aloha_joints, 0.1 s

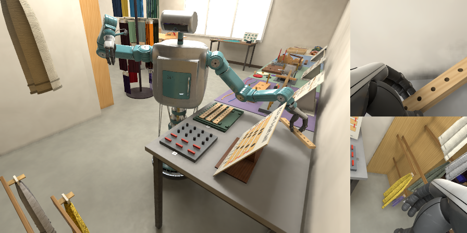R joints 77 84 -19 130 -78 96 -150, 357 -330 351, 0 0 -100, 95 30 0, 33, tips 15 23 124, 24 71 125, 6 70 125. L joints -2 43 51 91 10 -88 64, 281 752 56, 21 5 -98, 24 -97 1, 27, tips 16 -25 124, 24 -67 125, 7 -67 125. Torso joints 277. Base. Camera 1258 271 595, -84 -20 -50, -26 97 4
[-0.032, 0.747, 0.889, 1.585, 0.171, -1.528, 1.125, 0.28, 0.016, -0.025, 0.124, 0.024, -0.067, 0.125, 0.007, -0.067, 0.125, 1.339, 1.460, -0.337, 2.264, -1.364, 1.681, -2.611, 0.34, 0.015, 0.023, 0.124, 0.024, 0.071, 0.125, 0.006, 0.070, 0.125, 0.277, 0.000, 0.000, 0.000]

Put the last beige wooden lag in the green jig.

[-0.101, 0.740, 0.951, 1.699, 0.214, -1.604, 1.098, 0.12, 0.016, -0.041, 0.119, 0.023, -0.060, 0.123, 0.006, -0.058, 0.122, 1.338, 1.462, -0.336, 2.264, -1.363, 1.680, -2.612, 0.34, 0.015, 0.023, 0.124, 0.024, 0.071, 0.125, 0.006, 0.070, 0.125, 0.277, 0.000, 0.000, 0.000]
